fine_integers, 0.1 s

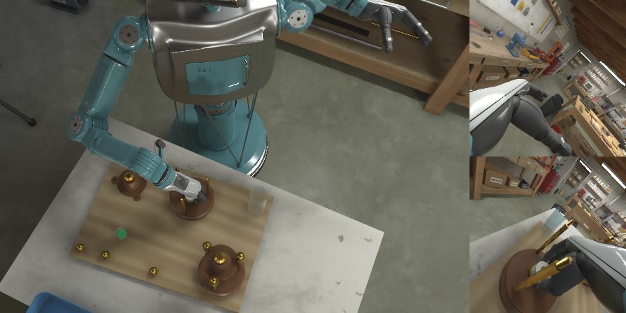R 509 -138 62, -2 3 -100, 49 87 1, 29, tips 16 23 124, 24 68 125, 6 66 125. L 381 423 500, 96 22 -15, 25 -94 23, 96, tips 15 12 123, 21 -106 124, 4 -106 125. Camera 1025 -99 1437, -41 7 -91, 16 99 0
50852,-13772,6203,-7940,-30087,-309,2892,1576,2303,12428,2449,6805,12526,575,6585,12474,38087,42338,49997,23155,5362,20438,9600,1512,1193,12311,2122,-10563,12425,407,-10616,12530

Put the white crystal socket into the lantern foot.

50817,-13881,5006,-7935,-30054,-240,1443,1921,5488,11335,2176,5041,11950,546,5318,11983,38197,42331,49947,23170,5373,20430,9600,1511,1191,12312,2123,-10560,12426,407,-10614,12531
